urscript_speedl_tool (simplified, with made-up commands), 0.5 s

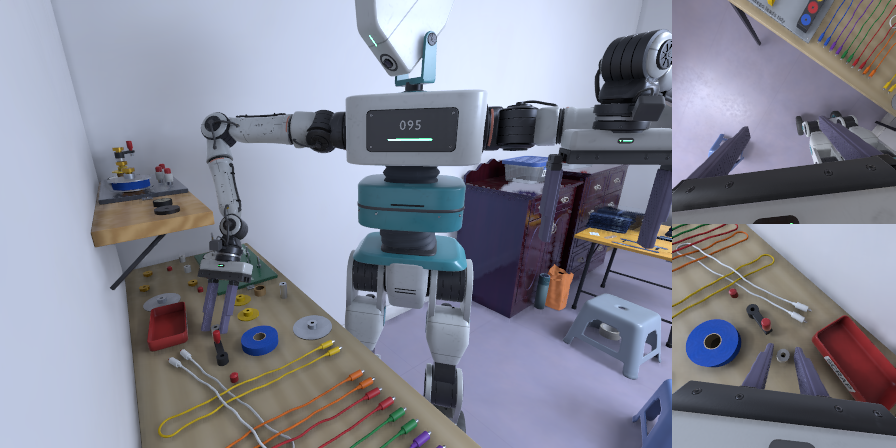R -318 493 686, -13 83 -54, -97 1 25, 39. L 412 197 490, 0 100 0, -96 0 28, 128. Base. Camera 515, -1 32 95, 100 3 0

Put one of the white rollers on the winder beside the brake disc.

right: speedl(in_tool([-0.001, 0.001, -0.001, -0.01, 0.00, 0.00]), a=5)
right: rq_move(230)
left: speedl(in_tool([0.000, 0.000, 0.000, 0.00, 0.00, 0.00]), a=5)
left: rq_move(0)
set_base([0.000, 0.000, 0.000])
